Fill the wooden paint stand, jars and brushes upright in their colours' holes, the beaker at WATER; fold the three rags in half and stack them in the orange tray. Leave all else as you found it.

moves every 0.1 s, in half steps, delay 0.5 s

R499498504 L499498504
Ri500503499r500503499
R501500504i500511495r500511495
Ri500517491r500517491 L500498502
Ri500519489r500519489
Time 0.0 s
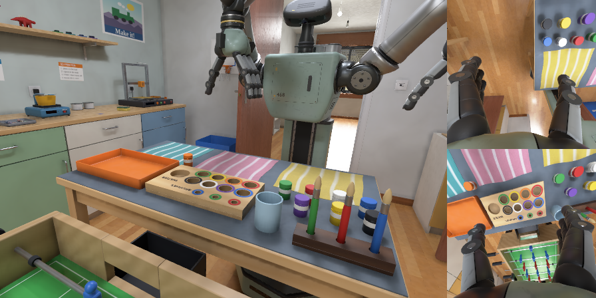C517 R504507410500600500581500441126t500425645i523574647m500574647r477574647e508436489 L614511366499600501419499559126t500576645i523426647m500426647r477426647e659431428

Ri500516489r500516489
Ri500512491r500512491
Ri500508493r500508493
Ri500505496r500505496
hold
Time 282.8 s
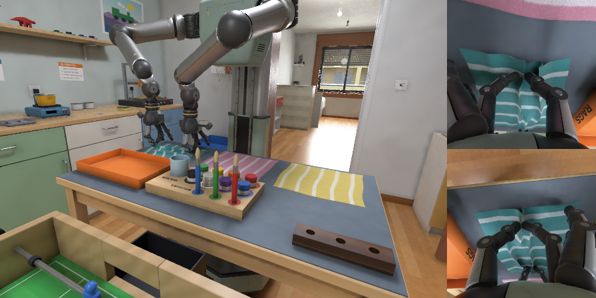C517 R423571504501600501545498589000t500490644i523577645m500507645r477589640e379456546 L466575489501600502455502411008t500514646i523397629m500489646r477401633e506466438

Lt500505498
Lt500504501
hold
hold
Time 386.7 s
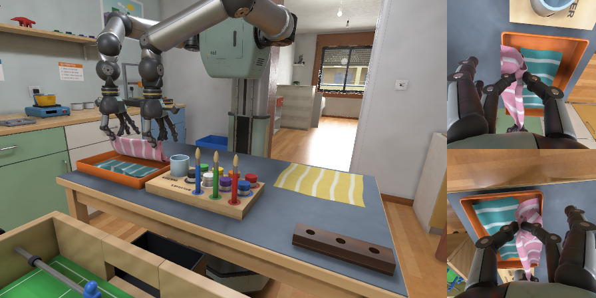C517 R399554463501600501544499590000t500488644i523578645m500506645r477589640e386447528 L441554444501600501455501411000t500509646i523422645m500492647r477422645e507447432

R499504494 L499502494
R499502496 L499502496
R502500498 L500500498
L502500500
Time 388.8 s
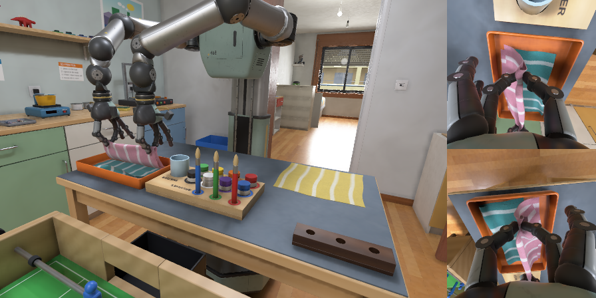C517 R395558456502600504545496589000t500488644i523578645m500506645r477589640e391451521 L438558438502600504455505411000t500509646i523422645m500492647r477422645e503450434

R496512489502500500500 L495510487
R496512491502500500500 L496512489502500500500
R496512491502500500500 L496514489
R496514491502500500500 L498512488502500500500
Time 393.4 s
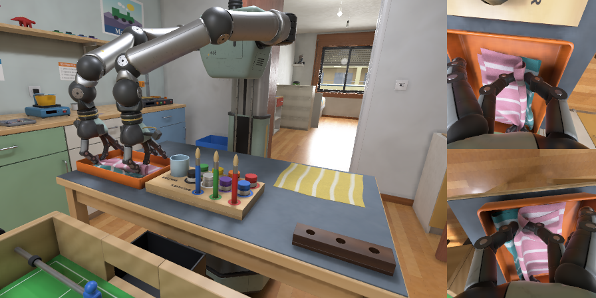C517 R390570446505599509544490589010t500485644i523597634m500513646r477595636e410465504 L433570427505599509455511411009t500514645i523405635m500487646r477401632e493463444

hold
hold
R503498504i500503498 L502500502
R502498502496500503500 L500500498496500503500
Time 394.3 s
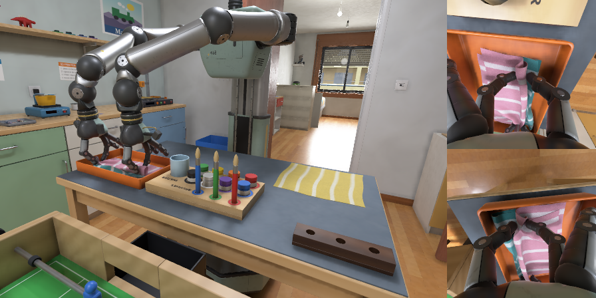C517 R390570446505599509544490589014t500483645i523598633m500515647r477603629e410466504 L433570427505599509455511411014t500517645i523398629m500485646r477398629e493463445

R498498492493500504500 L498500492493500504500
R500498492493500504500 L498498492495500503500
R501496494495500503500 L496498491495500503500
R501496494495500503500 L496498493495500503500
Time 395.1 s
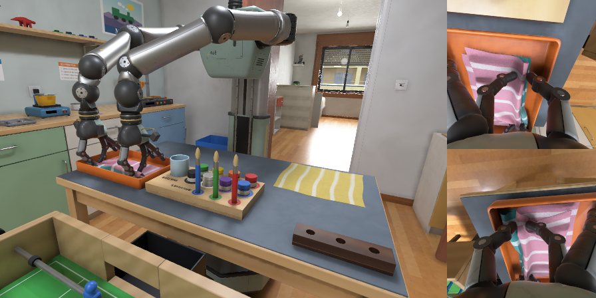C517 R389571442500600500544500590014t500483645i523602629m500515647r477603629e405464508 L430571423500600500455500411014t500517645i523398629m500485646r477398629e494462443

hold
hold
L502498502
R503498504
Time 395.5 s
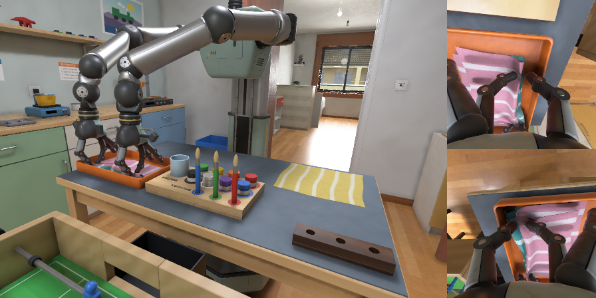C517 R388571440498600496545504589014t500483645i523602629m500515647r477603629e403463509 L429571421499600497455496411014t500517645i523398629m500485646r477398629e494462443

hold
R503494504 L503494504
R503490504498500502500 L503490504
R505484503 L505484503498500500500
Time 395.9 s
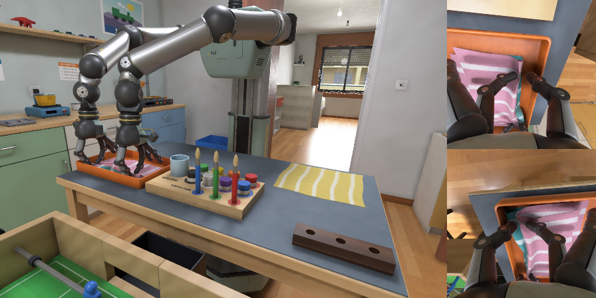C517 R388571440498600496545505589014t500483645i523602629m500515647r477603629e403463509 L429571420498600496455495411014t500517645i523398629m500485646r477398629e494462443

R505480505496500501500 L503480505496500501500
R509474506494500501500 L502476510496500503500
R514474509495500503500 L501476516495500503500
R523482512496500503500 L499482525
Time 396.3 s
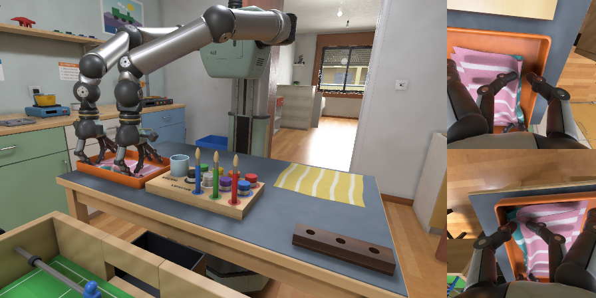C517 R388571440498600496545505589014t500483645i523602629m500515647r477603629e403463509 L429571421498600496455495411014t500517645i523398629m500485646r477398629e494462443

R530492514496500503500 L496490529496500503500
R532496514496500501500e492490510 L494496532496500503500
R530496514496500501500 L496498531496498501500
R527498513496500501500 L496500529496500501500
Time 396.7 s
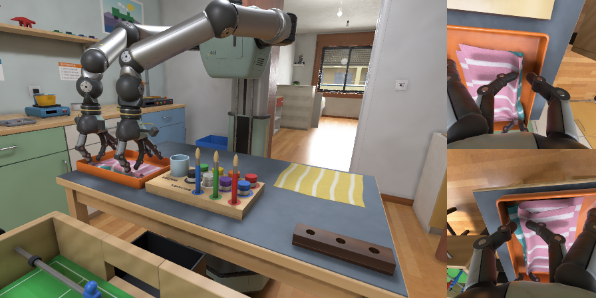C517 R389566441496600492545509589014t500483645i523602629m500515647r477603629e399460512 L429567422496600493455492411014t500517645i523398629m500485646r477398629e496459441

R523500512 L497500523
R516498507498500500500 L499498516498500502500
R511498504 L500498510
R507498503
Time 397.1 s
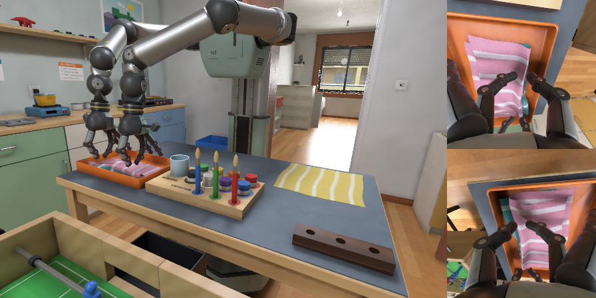C517 R395565443495599490545512589014t500483645i523602629m500515647r477603629e395457516 L427565428495599490455489411014t500517645i523398629m500485646r477398629e497456440

hold
hold
hold
hold
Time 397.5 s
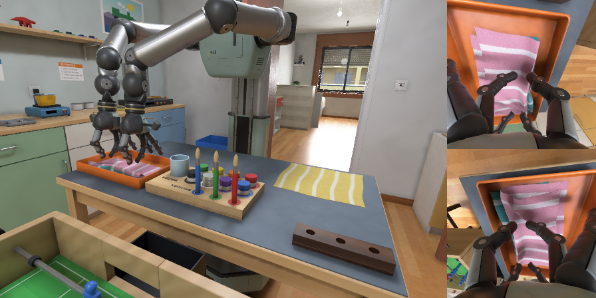C517 R398565445494599488545514589014t500483645i523602629m500515647r477603629e393456518 L426565432494599488455487412014t500517645i523398629m500485646r477398629e496456441

hold
R502498500
R502498498
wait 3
Lt500510501i500508507m500504501r500508507
Lt500515503
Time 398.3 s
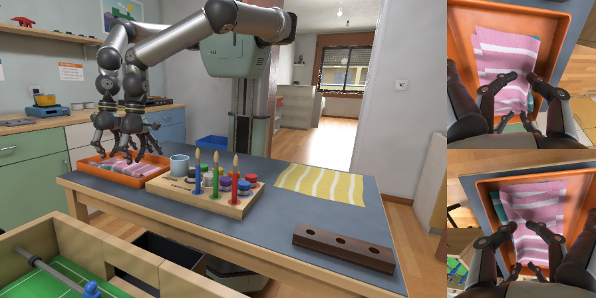C517 R399565445494599488545514589014t500483645i523602629m500515647r477603629e393456518 L426565432494599488455487412014t500517645i523398629m500485646r477398629e496456441

R502498502 Lt500515502i500509507m500505500r500509507
Lt500515501i500509506m500505499r500509506
Lt500515501i500509506m500503499r500509506
Lt500515500i500509506r500509506
Lt500515500i500509505r500509505
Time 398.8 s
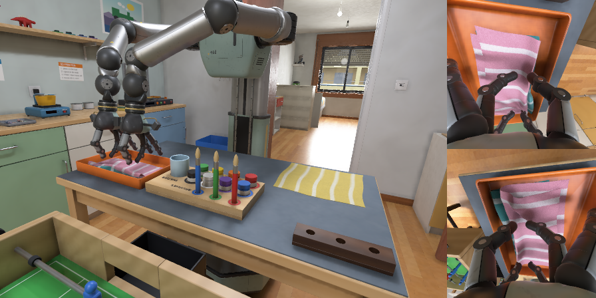C517 R399565445494599488544514589014t500483645i523602629m500515647r477603629e394456518 L426565432494599488455487412017t500521645i523401632m500487647r477401632e496456441

Lt500515499i500510505r500510505
Lt500514498i500510505r500510505
Lt500511498i500510504r500510504
Lt500509499i500510504r500510504
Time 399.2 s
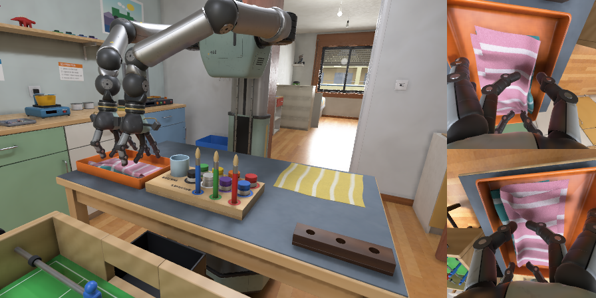C517 R399565445494599488544514589014t500483645i523602629m500515647r477603629e394456518 L426565432494599488455487412030t500538647i523412640m500491647r477412640e496456441

Li500510504r500510504
Rt500491500i500495504m500495500r500495505 Lt500504500i500510503r500510503
Rt500487502i500492507r500492507 Lt500504500i500510503r500510503
Rt500485503i500491507m500495500r500492507 Lt500504500i500510503r500510503
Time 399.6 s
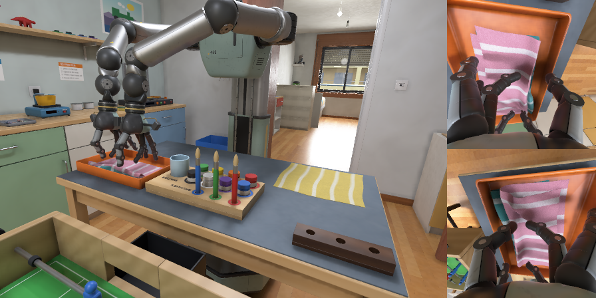C517 R399565445494599488544514589014t500483645i523602629m500515647r477603629e394456518 L426565432494599488455487412045t500554646i523423646m500492646r477423646e496456441

Rt500485502i500491506m500496500r500491507 Lt500504500i500510502r500510502
Rt500485501i500491506r500491506 Lt500504499i500511502r500511502
Rt500485500i500491506r500491506 Lt500505499i500511502r500511502
Rt500485500i500491505r500491506 Lt500505499i500511501r500511501
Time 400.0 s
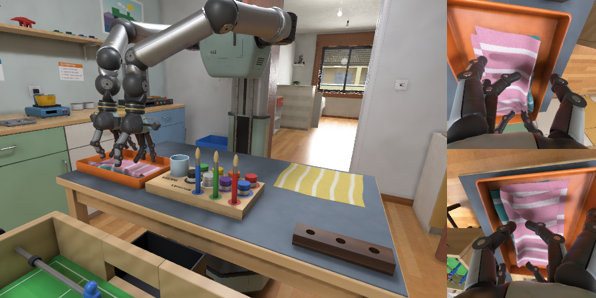C517 R399565445494599488544514589015t500480645i523600631m500513647r477601631e394456518 L426565432494599488455487412052t500561646i523436651m500492646r477436651e496456441

Rt500485499i500490505r500491505 Li500511501r500511501
Rt500485499i500490505r500490505 Lt500504499i500511500r500511500
Rt500488499i500490504r500490505 Lt500504499i500511500r500511500
Rt500491499i500490504r500490504 Li500511500r500511500
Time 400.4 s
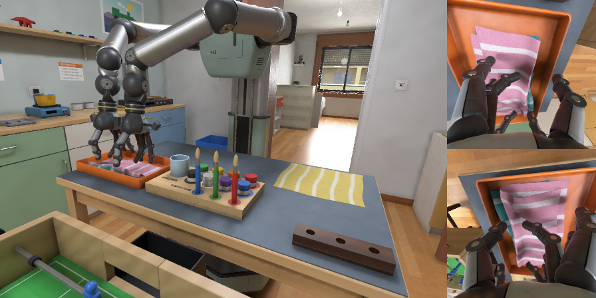C517 R399565445494599488544514589028t500463647i523589639m500508647r477589640e394456518 L426565432494599488455487412057t500566646i523448654m500492646r477448653e496456441

Rt500492499i500490504r500490504 Lt500503499i500510499r500510499
Rt500493499i500490503r500490504 Lt500503499i500510499r500510499
Ri500490503r500490503 Li500510499r500510499
Rt500495500i500490503r500490503 Lt500502500i500510498r500510498
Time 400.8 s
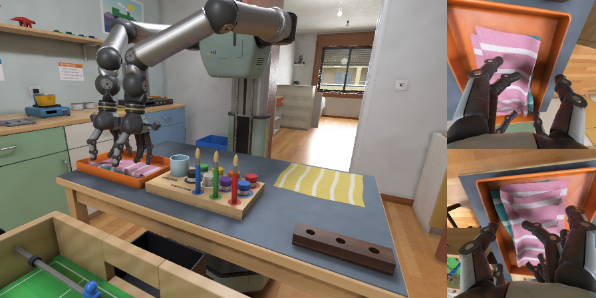C517 R399565445494599488544514589044t500446647i523577645m500508647r477578646e394456518 L426565432494599488455487412062t500571645i523461655m500492646r477461654e496456441

Rt500496500i500490502r500490503 Lt500502500i500508498r500509498
Rt500496500i500490502r500489502 Lt500502500i500506498r500507498
Rt500495499i500490502r500489502 Lt500503499i500505498r500506498
Rt500495499i500490501r500489502 Lt500504499i500504498
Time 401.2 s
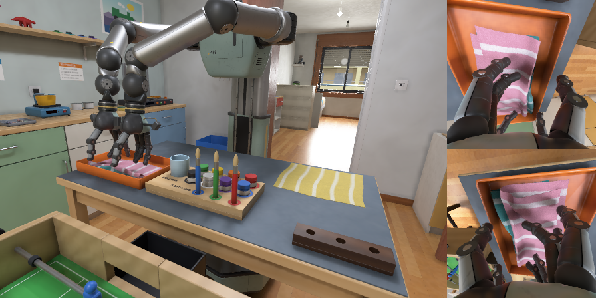C517 R399565445494599488544514589053t500438646i523565650m500508647r477567651e394456518 L426565432494599488455487412065t500574644i523474654m500492646r477473654e496456441

Rt500495499i500489501r500489501 Lt500504498i500504498r500504498
Rt500495499i500489501r500489501 Lt500504498i500504498r500503498
Rt500495499i500490500r500489500 Lt500504498i500504498r500503498
Rt500495498i500490500r500489500 Lt500503499i500504498r500503498
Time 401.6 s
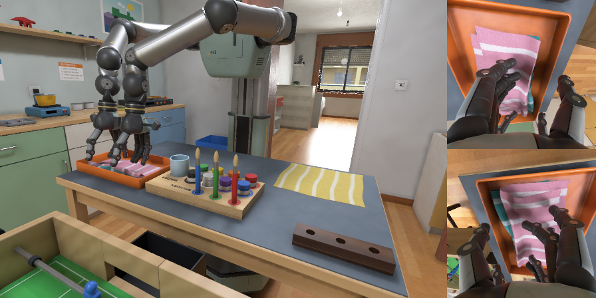C517 R399565445494599488544514589058t500432646i523553652m500508647r477554654e394456518 L426565432494599488455487412067t500576643i523483652m500492646r477484651e496456441

Rt500495498i500490499r500489500 Li500503498r500503498
Rt500495498i500490499r500489499 Lt500503499
Ri500490499r500490499 Lt500504498
Rt500496499i500490498r500493499 Lt500504498
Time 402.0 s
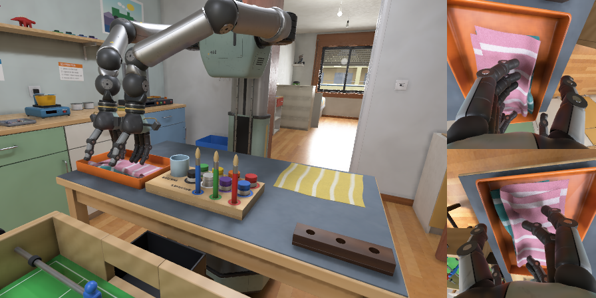C517 R399565445494599488544514589064t500426645i523541654m500508647r477541655e394456518 L426565432494599488455487412072t500581642i523488649m500492646r477488649e496456441

Rt500496499i500490498r500494499 Lt500505497
Rt500496498i500490498 Lt500505497
Rt500494496i500490497r500496499 Lt500505497
Rt500493496i500492498r500497499 Lt500504497
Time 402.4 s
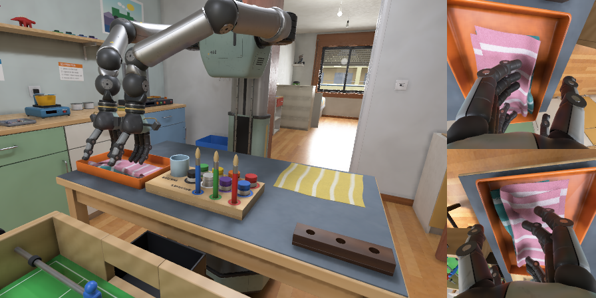C517 R399565445494599488544514589069t500421643i523529653m500508647r477528655e394456518 L426565432494599488455487412075t500584640i523492647m500492646r477491647e496456441

Rt500495498i500494498
Ri500496498r500498499 Lt500501499
Rt500496497r500498499 Lt500501499
Ri500498498r500498499
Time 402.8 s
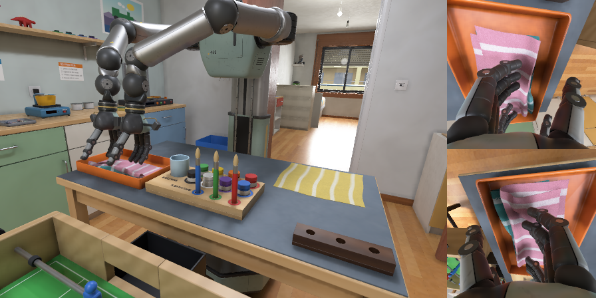C517 R399565445494599488544514589074t500416641i523517651m500508647r477521654e394456518 L426565432494599488455487412081t500590637i523492647m500492646r477492647e496456441

Rt500496497i500499499r500498499 Lt500501500
Rr500498499 Lt500499501
Rr500498499 Lt500500501
R502500502r500498499 L502500502
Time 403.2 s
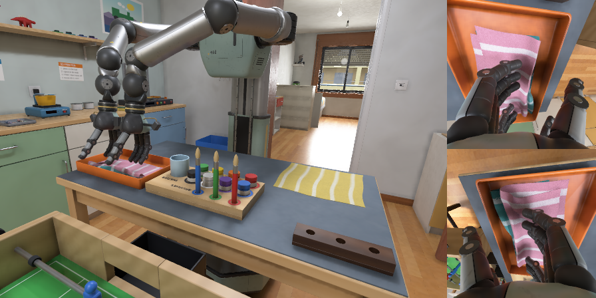C517 R399565445494599488544514589080t500411638i523509648m500508647r477518653e394456518 L426565432494599488455487412084t500593635i523492647m500492646r477492647e496456441

R502502502r500498499 L502502502
R502504502r500498498 L502506502t500501500
R502508502 L502508500t500501499
R502510502500500502500r500498498 L502510500
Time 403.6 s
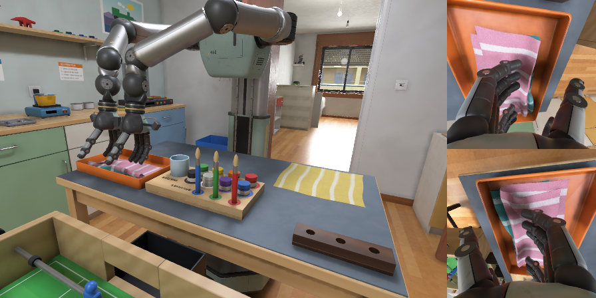C517 R399565445494599488544514589083t500407635i523508647m500508647r477515651e394456518 L426565432494599488455487412084t500593635i523492647m500492646r477492647e496456441

R500512502r500497498 L502512500
R500512502r500497498 L504514501
R502514500r500497498 L504514499t500500501
R501510496r500498499 L501512496t500499501
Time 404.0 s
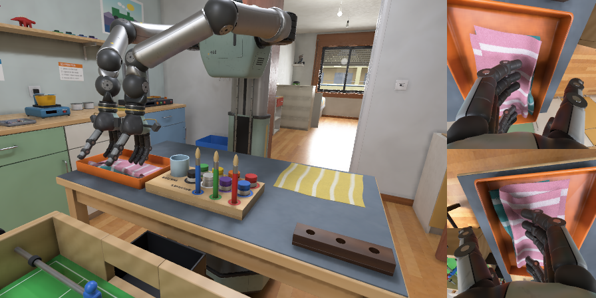C517 R399566445494599488544514589084t500406635i523508647m500508647r477512650e394456518 L426566432494599488455487412084t500593635i523492647m500492646r477492647e496456441

R498508492 L498508492t500500501
R496504491 L496504491
R494500489 L496500489
R493498487 L496498489t500499500
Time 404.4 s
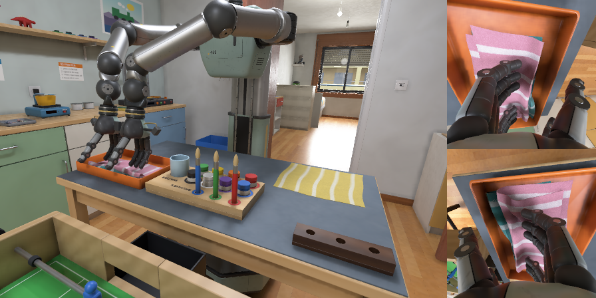C517 R399569445494599488544514589084t500406635i523508647m500508647r477509647e394458517 L426569432494599488455487412084t500593635i523492647m500492646r477492647e495459442

R495498487 L495498487t500501500
R498498488 L495498487
R496498489 L497498486
R493498487 L497498486
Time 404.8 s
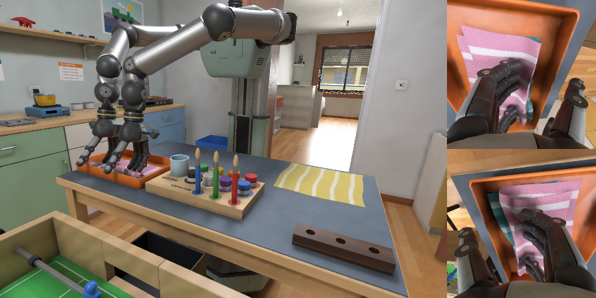C517 R398571443494599488544514589084t500406635i523508647m500508647r477508647e396460516 L425571430494599488455487412084t500593635i523492647m500492646r477492647e494461443

R495498487 L496500489
R496498489 L496498489
R494500489 L495498487
R496500489 L495498487
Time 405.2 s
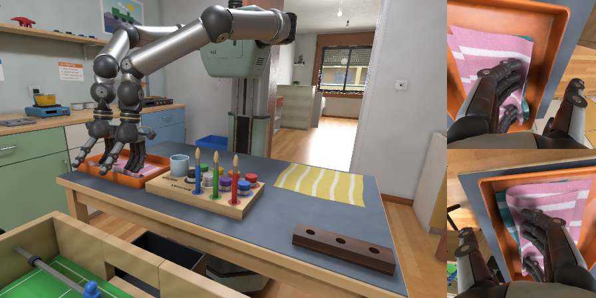C517 R396571439494599488544514589084t500406635i523508647m500508647r477508647e398461513 L423571427494599488455487412085t500594635i523492647m500492646r477492647e493462444

R498498488 L496498489
R496496489 L498498490
R496498493 L500498492
R499498496 L501498494
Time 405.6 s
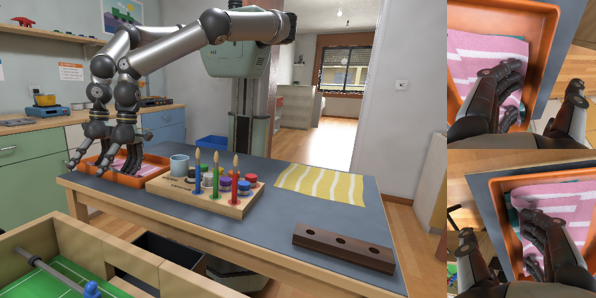C517 R395571436494599488544514589084t500406635i523508647m500508647r477508647e401462511 L422572424494599488455487412084t500593635i523492647m500492646r477492647e491463446

R500498498 L502498498
hold
hold
hold
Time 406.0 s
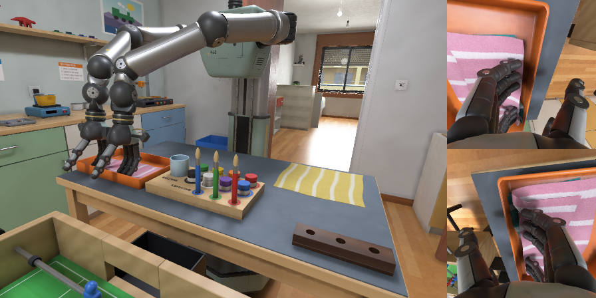C517 R393571434494599488544514589084t500406635i523508647m500508647r477508647e403463509 L420572421494599488455487411085t500593635i523492647m500492646r477492647e490464448

hold
R502490502e509496494 L504490501e496506509
R502474502e509482494 L504474501e496490509
R502458502e507466494 L504458501e494470509
R503450504e507458494 L505450503e493460508
R503448504e507458494 L505448503e493460508
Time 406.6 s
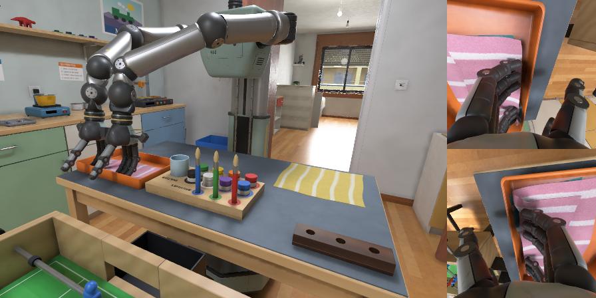C517 R393571433494599488544514589084t500406635i523508647m500508647r477508647e405464508 L420572420494599488455487412085t500593635i523492647m500492646r477492647e489465449

R501456504e509464494 L504456501e494466509
R501472504e509478494 L504472501e489478508
R502488502 L505488503e495494507
hold
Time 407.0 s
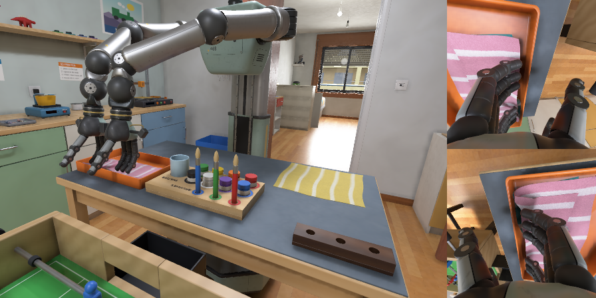C517 R393567433494599488544514589084t500406635i523508647m500508647r477508647e405459508 L420567420494599488455487412085t500593635i523492647m500492646r477492647e489461449

hold
hold
R503496505 L505496505
R506498507 L508498509
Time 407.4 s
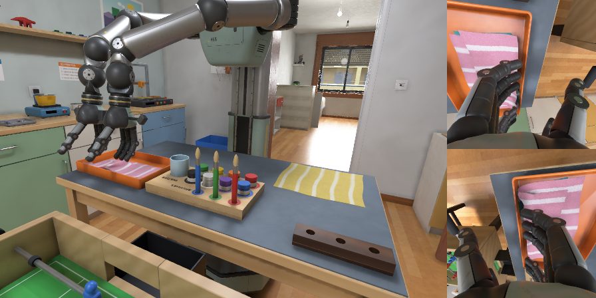C517 R393558433494599488544514589084t500406635i523508647m500508647r477508647e405450508 L420558420494599488455487412085t500593635i523492647m500492646r477492647e489452449

R506502511 L511502514
R510504516 L512504518
R513506522 L515504523
R515506523 L518506529
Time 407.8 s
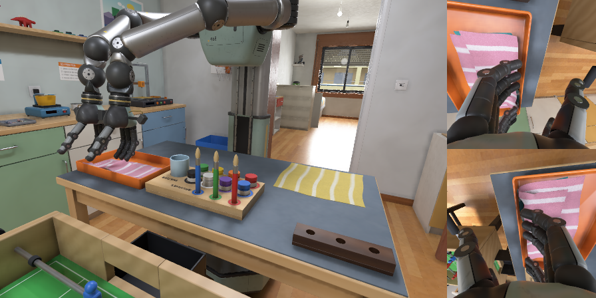C517 R393558433494599488544514589084t500406635i523508647m500508647r477508647e405450508 L420558420494599488455487412085t500593635i523492647m500492646r477492647e489452449

R516508527 L521508532
R516510529 L521510532
R516512527 L519510533
R516514527 L519512533
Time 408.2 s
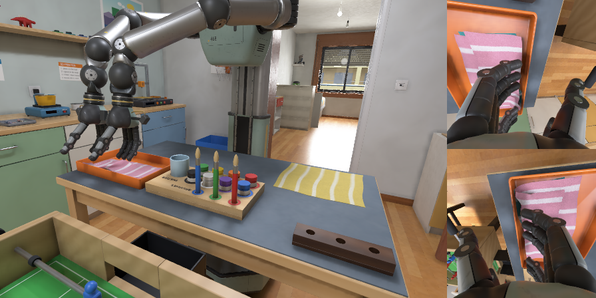C517 R394559435494599488544514589084t500406635i523508647m500508647r477508647e403449509 L421559423494599488455487412085t500593635i523492647m500492646r477492647e491452447

R516514525 L519516531
R513514522 L518516527
R512514516 L515514521
R509512512 L512512516
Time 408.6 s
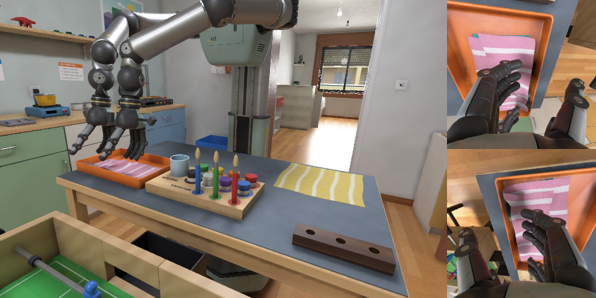C517 R397561440493599488544514589084t500406635i523508647m500508647r477508647e399449513 L425561429494599488455486412085t500593635i523492647m500492646r477492647e494451444

R506508509 L508508511
R506502507 L508506507
L505502505
R502498502
